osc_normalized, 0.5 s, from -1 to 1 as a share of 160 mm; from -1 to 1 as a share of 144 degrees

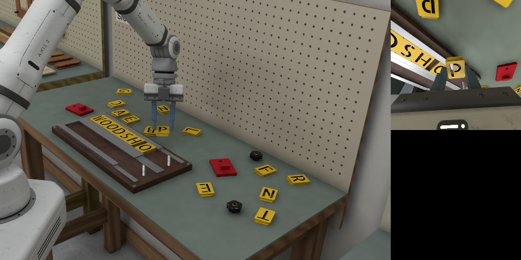R 469 -298 79, -30 -4 -95, 14 -99 0, 37. Base. Camera -721 -470 651, 90 6 -43, 9 -99 6

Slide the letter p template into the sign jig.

[-0.422, 0.016, -0.154, 0.006, 0.008, -0.299, 0.45, 0.000, 0.000, 0.000]
